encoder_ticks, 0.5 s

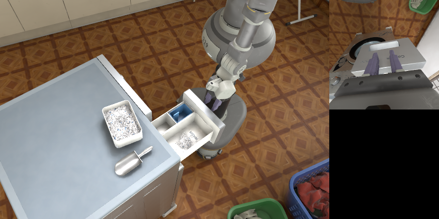R joints -57 43 -6 133 41 -8 -2, 293 279 105, 24 6 -97, -25 97 -1, 32. Torso joints 251. Camera 719 738 1021, -22 -47 -85, -92 39 2
1400,2534,1985,3559,2509,1954,2025,32,251

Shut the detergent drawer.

1426,2597,1902,3390,2476,2085,1992,32,251
